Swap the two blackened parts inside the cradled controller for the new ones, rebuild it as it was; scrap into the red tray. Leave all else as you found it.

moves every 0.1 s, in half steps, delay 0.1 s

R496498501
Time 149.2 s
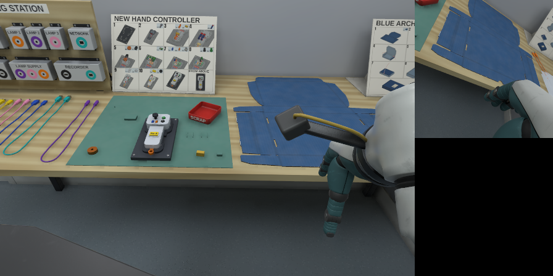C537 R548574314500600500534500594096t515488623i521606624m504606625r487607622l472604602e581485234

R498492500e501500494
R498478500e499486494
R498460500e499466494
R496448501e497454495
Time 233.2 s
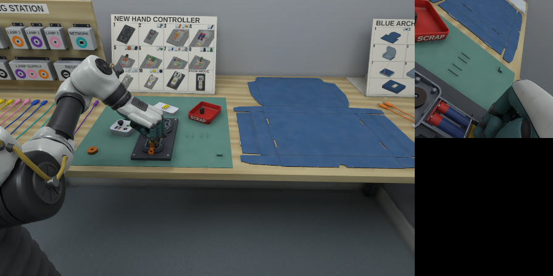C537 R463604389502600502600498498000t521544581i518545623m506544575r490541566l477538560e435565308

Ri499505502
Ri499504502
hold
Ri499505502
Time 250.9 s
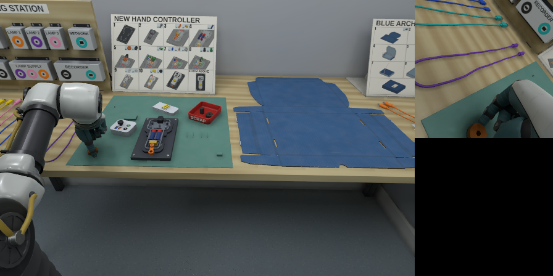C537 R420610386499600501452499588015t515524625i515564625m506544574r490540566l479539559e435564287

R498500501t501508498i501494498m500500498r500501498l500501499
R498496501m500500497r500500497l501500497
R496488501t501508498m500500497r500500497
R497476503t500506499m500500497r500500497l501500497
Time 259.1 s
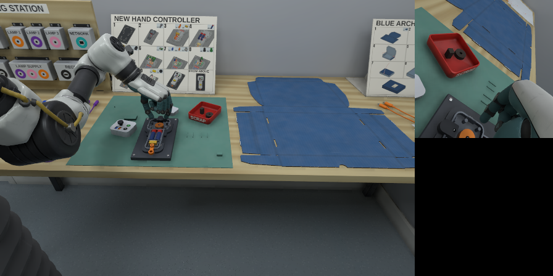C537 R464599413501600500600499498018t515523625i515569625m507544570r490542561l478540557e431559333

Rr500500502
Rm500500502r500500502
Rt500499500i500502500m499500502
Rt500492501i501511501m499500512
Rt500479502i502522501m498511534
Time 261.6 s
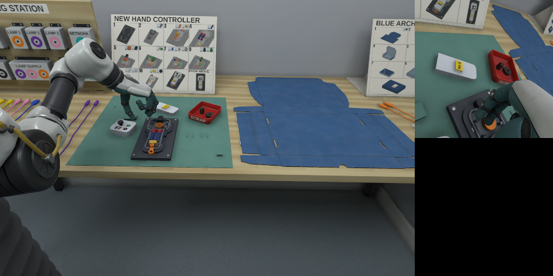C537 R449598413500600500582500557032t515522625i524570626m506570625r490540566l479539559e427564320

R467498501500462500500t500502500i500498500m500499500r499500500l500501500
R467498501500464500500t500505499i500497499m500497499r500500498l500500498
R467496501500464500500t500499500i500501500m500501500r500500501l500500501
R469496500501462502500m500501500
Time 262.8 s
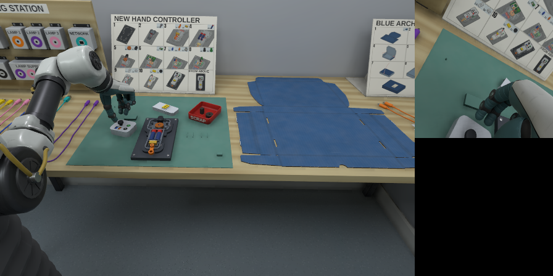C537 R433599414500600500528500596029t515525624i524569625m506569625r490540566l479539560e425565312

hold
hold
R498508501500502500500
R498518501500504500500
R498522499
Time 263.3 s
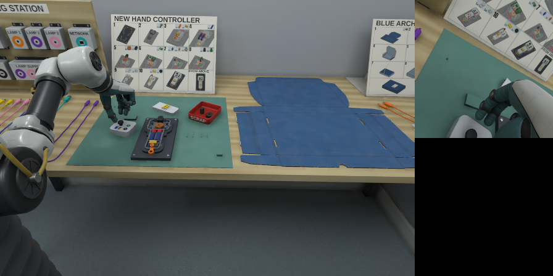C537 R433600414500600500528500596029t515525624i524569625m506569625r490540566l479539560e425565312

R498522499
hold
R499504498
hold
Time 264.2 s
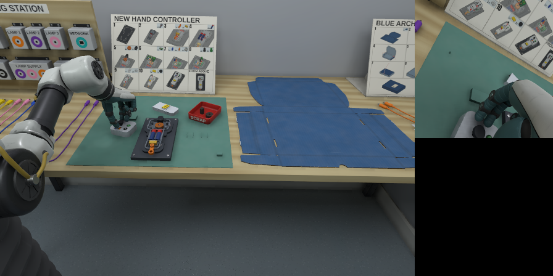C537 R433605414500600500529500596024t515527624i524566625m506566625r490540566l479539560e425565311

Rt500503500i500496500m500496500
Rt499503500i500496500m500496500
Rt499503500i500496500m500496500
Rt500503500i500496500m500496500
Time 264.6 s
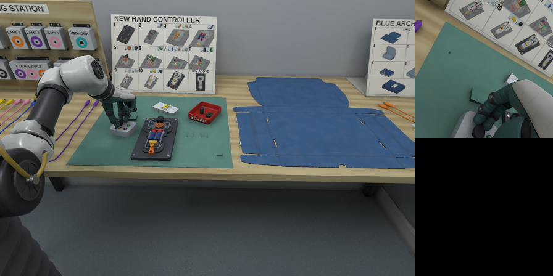C537 R433605414500600500529500596016t515531624i524561625m506562625r490540566l479539560e425565311

Rt500501500i500495500m500496500
Ri500499500m500500501
Rt500506499i499498499m500498499r500500499l500500499
Rt501512497i499496498m500496498r500500497l500500497
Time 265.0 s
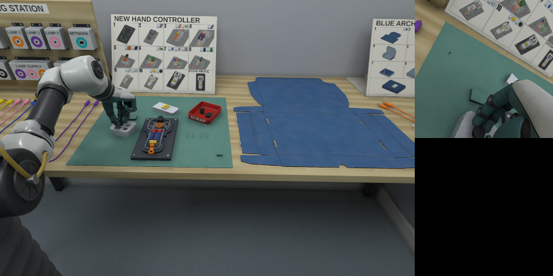C537 R433605414500600500529500596012t515531625i524558626m506559626r490540566l479539560e425565311

R498496499t502515495i499494497m500494496l501500497
R498492501r500500497
R498488501t501514496i498492498m499493498r500500497l501501497
R498482501m499493498
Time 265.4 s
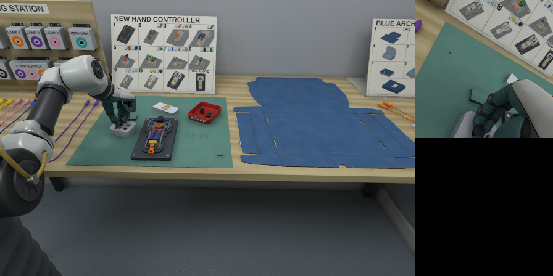C537 R433604414500600500529500596010t515534624i524559625m507558624r490540563l479539557e425565311

R498478501t501513496r500500497
R498470499r500500497l500500498
R498464499
R498466499m500494497r500501497l500500498
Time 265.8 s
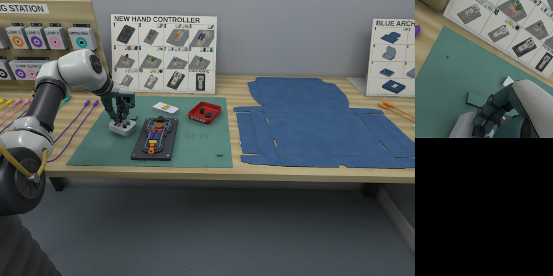C537 R433600414500600500529500596009t515534624i523559626m506558625r490540560l479540554e425565312

R498474501
hold
R500494500r499501499l500501499
hold
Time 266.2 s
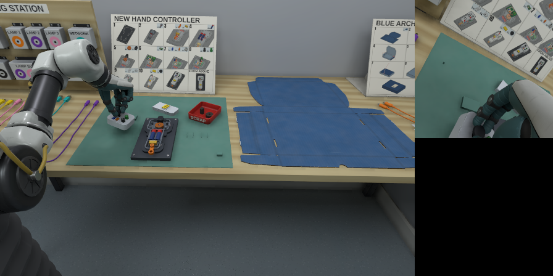C537 R433596414500600500529500596009t515534624i523559626m506558625r490541557l479540552e425565313

hold
R501486498r500502499l500501499
R508478498500498500500
R529478500500492500500
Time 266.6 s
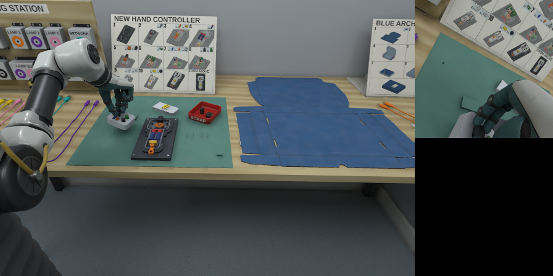C537 R433595414500600500529500596009t515534624i523559626m506558625r490542556l478541551e425565313

R552484502500486500500
R579492501500478500500
R596494500500474500500
R596496500500474500500
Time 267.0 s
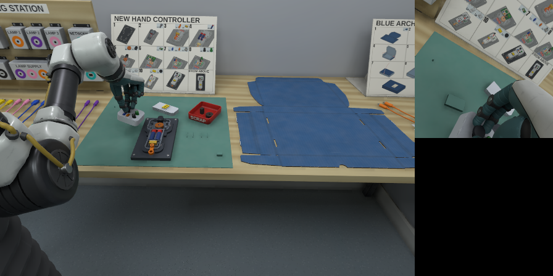C537 R444592414500600500519500598009t515534624i523559626m506558625r490543556l478542551e441563313

R579496500502478499500
R552504500502486499500
R525508501500492500500
R508506500t500513496
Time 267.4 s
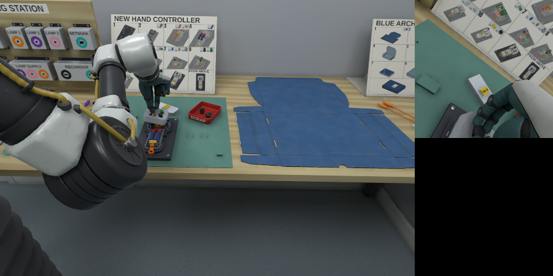C537 R461593414500600500504500600009t515534624i523559626m506558625r490543556l478542551e465553310

hold
R500498500
hold
hold
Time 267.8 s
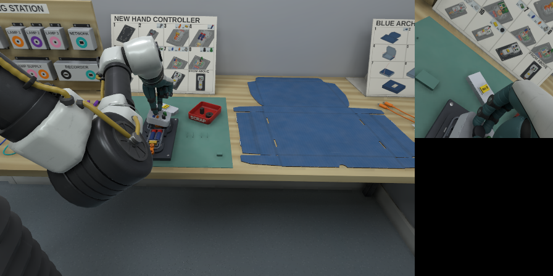C537 R462594414500600500502500600009t515534624i523559626m506558625r490543556l478542551e466552310

hold
hold
R496500501500498500500
R496502501t500512496i499492497m500495497
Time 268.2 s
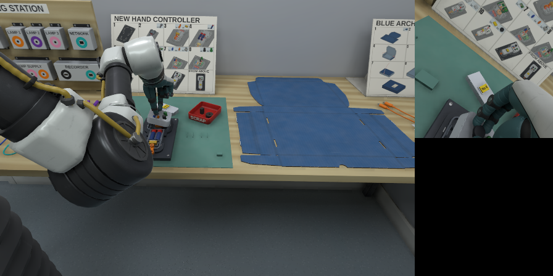C537 R462594414500600500502500600009t515534624i523559626m506558625r490543556l478542551e466552310

R496504501500498500500t500511497i499493498m500495498
R494504500t500510497m500496498
R494504500t501509497i499494498
R494504500
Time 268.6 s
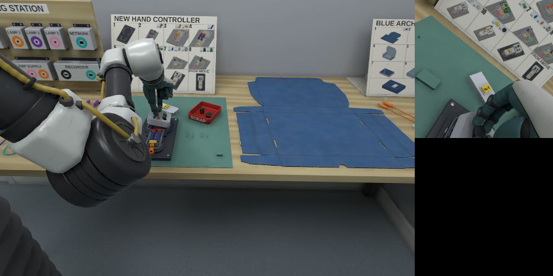C537 R462595415500600500501500600010t514533624i524558626m506558625r490543556l478542551e465553311

R496502499i499495498
R496502499
R498502499t502509498
R498504499m500496499
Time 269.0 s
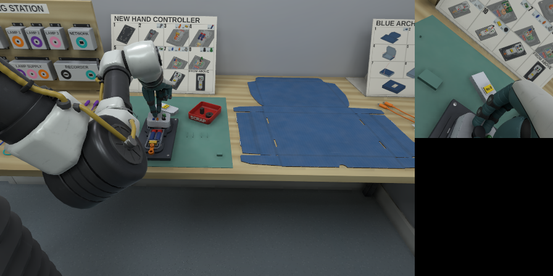C537 R461596415500600500501500600010t514533624i524558625m506558625r490543556l478542551e464554311

R498504499
R498504499
hold
hold
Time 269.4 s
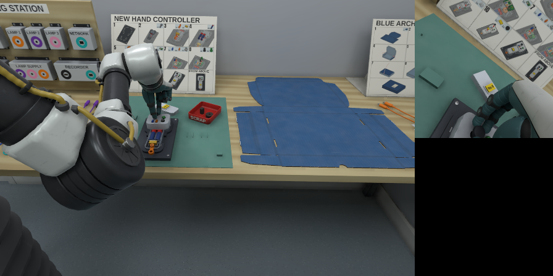C537 R461598415500600500501500600010t515533624i524558625m506558626r490543556l478542551e463554310

hold
R498498501t500504499i500498499m500498499
Rt500499500i500499500m500499500
Rt500498500i500502500m500502500
Rt500496500i500504500m500505500
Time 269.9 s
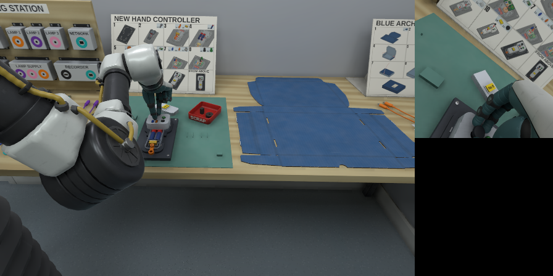C537 R461598415500600500501500600011t514532625i524559625m507558626r490543556l478542551e463554311

Rt500491500i500512500m500513500r500499502l500499501
Rt500480500i500522500m500523500r500496504l501497503
Rt501480500i500522500m500522500r500499505l500499504
Rr500499503l500499503
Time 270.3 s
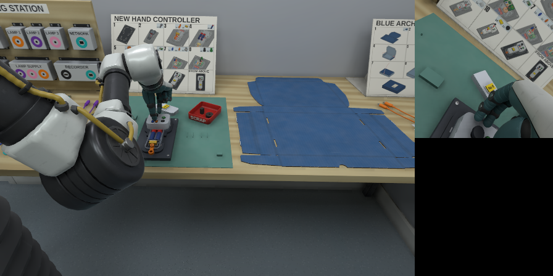C537 R461598415500600500501500600034t514522625i524571626m507571626r490542558l478541552e463554311

Rr500501505l501499506
hold
hold
Rr500500502
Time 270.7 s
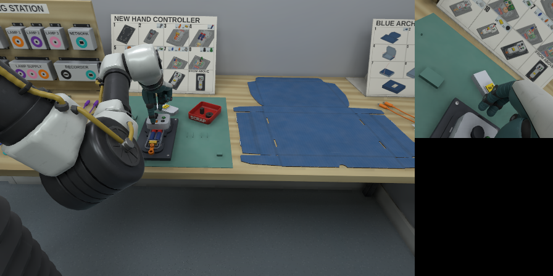C537 R461598415500600500501500600062t515508625i524585626m507585626r490541564l479539558e463554311

R501498498r500499501
R505500496t500501500r500499501
R507506496502502499500r500499501
R507514496
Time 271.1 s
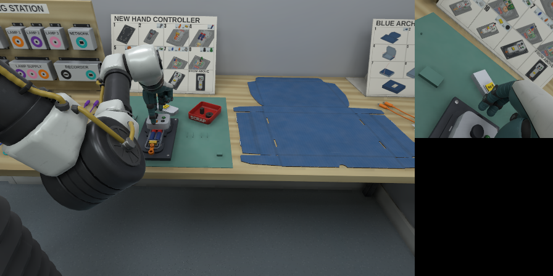C537 R462598415500600500501500600063t515508625i524585625m507586626r490541565l479539559e464554310

R503516497
R499514498
R498508499499500498500
hold
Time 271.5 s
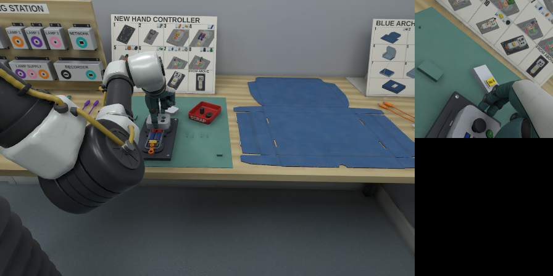C537 R463602414500600501502499600062t515508625i524585625m507586626r490540566l479539559e463554309

R498498501
hold
hold
Rt500511500i500489500m500489500
Rt500510500i499495500m500495499r500500499
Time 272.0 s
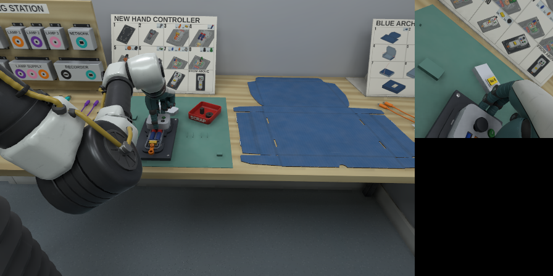C537 R463602414501600500502500600062t515508625i524585625m507586626r490540566l479539559e463555309

Rt500499500i500497500m500496500r499500500
Rt500514498i499494499m499493498r500500499l500501499
Rt502531494i499485498m499485496r500500497l500500498
Rt503544487i498479496m499479494l501500497
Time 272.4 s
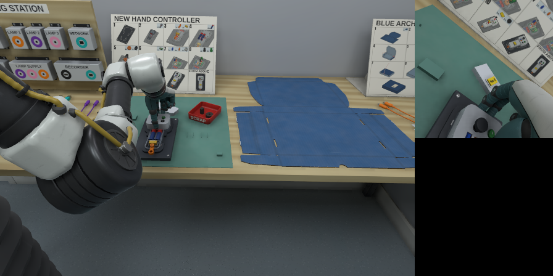C537 R463602414501600500502500600055t515511625i524581626m506581626r490540566l479539559e463555309

R498500499i498479496r500500497l501500497
R498504499t504543487i498477496m500477494r500500497
R499508498r500500497l500500498
R499512498r500500497l500500498
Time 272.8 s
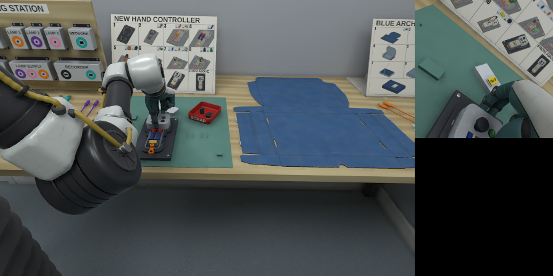C537 R463603414501600501502499600052t515514624i524581625m506581625r490540562l479539556e462555309

R499518498
R499524498r500501497l500501498
R499528496
R499532496
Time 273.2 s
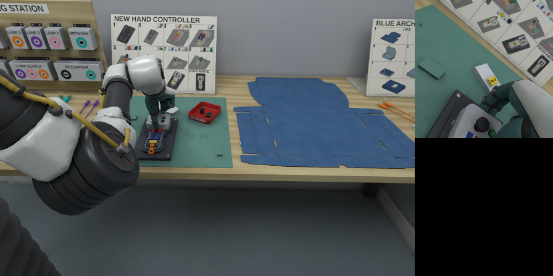C537 R463603414501600502502498600052t515513624i524580625m507580625r490540559l479539553e462555310

R501534496t504544486r500501499l500501499
hold
hold
Rm499479494r499501499l500501499
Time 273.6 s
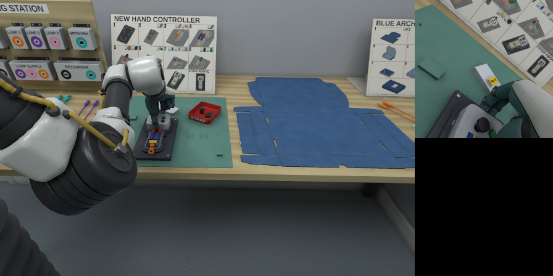C537 R463603414501600502502498600052t515512624i524579625m507579625r490541557l478541552e462555310

R500532494
R500530494
R500522494
R498514494
R499504496
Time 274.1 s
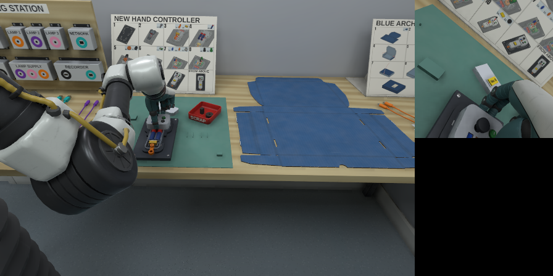C537 R463603414501600502502498600052t515512624i524579625m506579625r490542556l478542551e462555310

R499496496
R497494497
R497492497
Rt504543487r500501499
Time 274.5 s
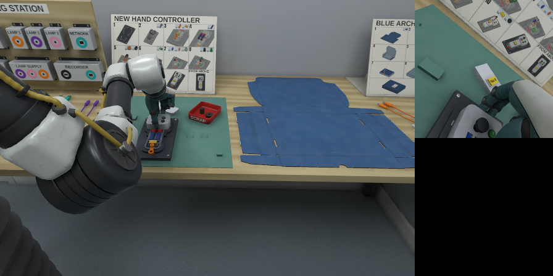C537 R463603414500600501502499600052t515512624i524579625m506580625r490542556l478542551e463555309

hold
Rt503542488i498479496
hold
Rt502528495i499486498m500486497
Rt500507500i500497500m500496500
Rt500498500i500501500m500501500
Rt500497500i500503500m500503500
Rt500492499i500506500m500506499r500499501l500500501
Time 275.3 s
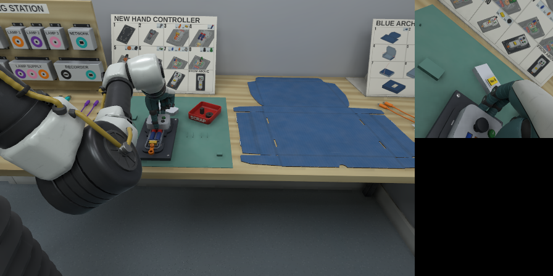C537 R463603414501600501502499600055t515511625i524581626m506582626r490543556l478542551e463555309

Ri500507499m500507499r500498504l500498504
Rt500498500i500504500m500504500r500497505l500499503
Ri500499500m500499500r500499506l501498505
R498494501t500503500l501500503
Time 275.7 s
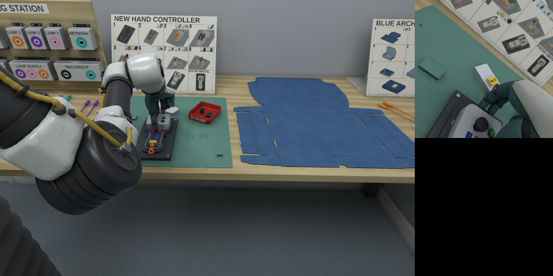C537 R463602414501600500502500600069t515504624i524588625m507589625r490541559l478540554e463555309

R498484501t500502500r500500502l500500503
R498472499500502500500r500500502l500500502
R498462494500508500500r500500502
R499462490500518500500t500501500r500500502l501500501
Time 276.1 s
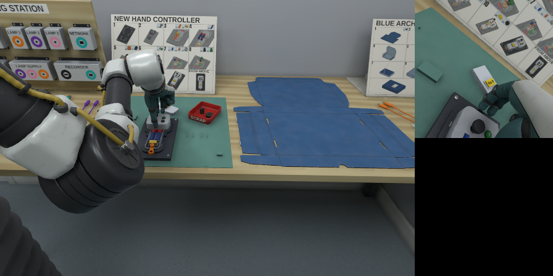C537 R463600414500600500502500600064t515507624i524586625m506586625r490540563l478540557e464554309

R498474484500528500500r500500502l501500501
R496488480500534500500
R496496480500536500500
R498498480500536500500l500499501
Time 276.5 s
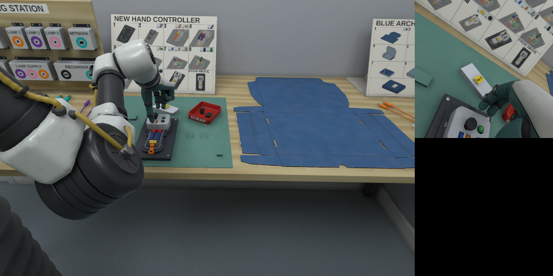C537 R463595411500600501521499598063t515508624i524586625m506586625r490540566l479540559e463555307

R498498480498538501500
R496498480498538501500
R496498480500538500500
R498498480499538498500
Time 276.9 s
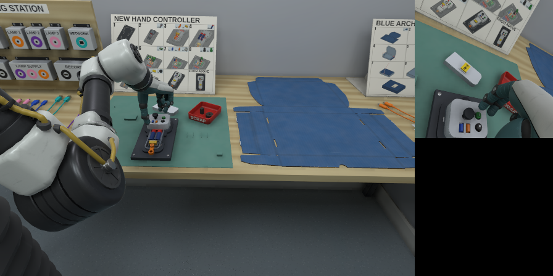C537 R463595407500600500546500589063t515508624i524586625m506586625r490540566l478539560e457558305

R498498480499536498500
R496498480500536500500
R496498480500536500500
R498496480500538500500
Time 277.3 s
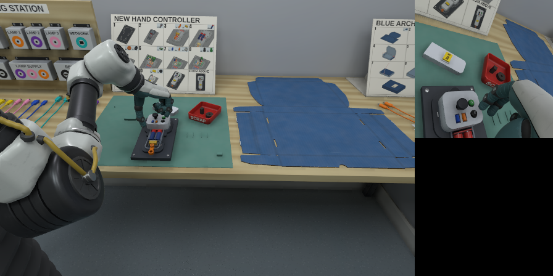C537 R463595402500600500569500573063t515508624i524586625m506586625r490540566l478539560e449561305

R498498480500538500500
R496498478498536501500
R496498478498536499500
R498498480499538498500
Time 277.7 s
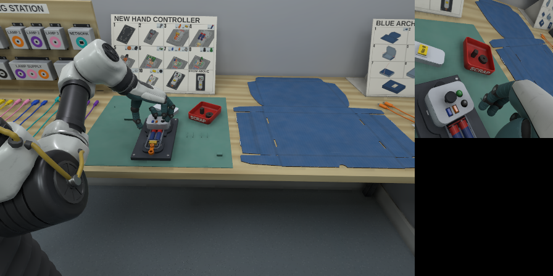C537 R462595398499600500586500551063t515508624i524586625m506586625r490540566l478539560e443563306

R498498480500538500500
R498496480500538500500
R498496480500536500500
R496500480500536500500
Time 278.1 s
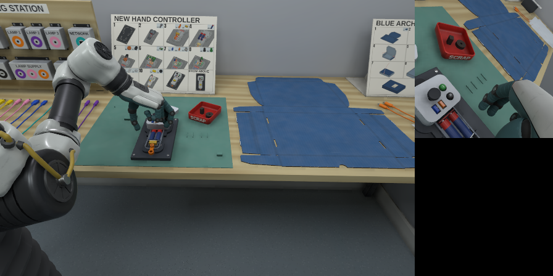C537 R462595394500600501597500526063t515508624i524586625m506586625r490540566l478539560e438564308

R497506482498534501500
R498512484498528501500
R497518490500518500500
R498520494
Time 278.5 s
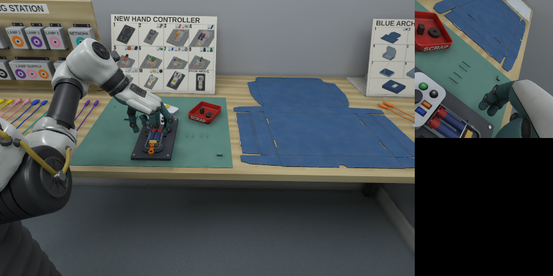C537 R462596390500600500600500502063t515508624i524586625m506586625r490540566l478539560e436564310

hold
hold
hold
R498498501
hold
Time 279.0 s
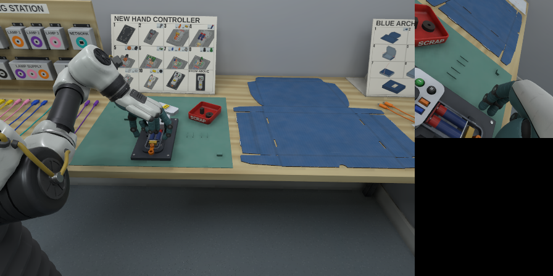C537 R462599389500600500600500498063t515508624i524586625m506586625r490540566l478539560e435564310

Rt509504501i500505499m500501500
Rt537524497i501522495m500514501r500497508l500500502
Rt553548483i502539487m499533499r498515541l499503521
Rt545568465i502546477m498554486r493563553l491531543
Rt509572454i502534478m498546481r493598527l484568533
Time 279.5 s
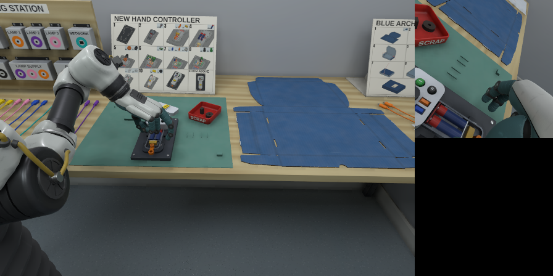C537 R462599389500600500600500498061t551529622i525608621m506601627r490538580l478538566e435564310

Rt486553465r495589490l482579503
Rt487525482i500507493l487553483
Rt493506497i498496504m500499501l496521485
Rt497491507i492471522m499472515r500490508l499501498
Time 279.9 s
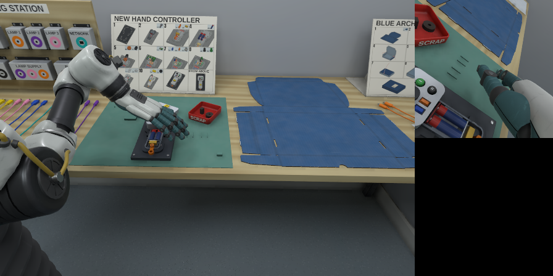C537 R462599389500600500600500498028t561601575i527642599m505647608r483640603l460617591e435564310

Rt491477513i490438529m499421509r502445521l503476514
Rt481464510i494418519m501407476r506407497l512434509
Rt470456500i498436504m503431450r507415456l517424477
Rt473465494i501466497l513447459
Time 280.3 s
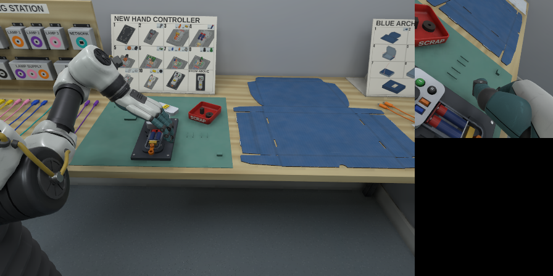C537 R462599389500600500600500498000t550581588i517584628m504570617r486586620l464591603e435564310

Rt482477496i500492498m501495481l508483467
Rt492493496i500498499
Rt497498498r500501495l501500495
R498502501i500498499r500501496
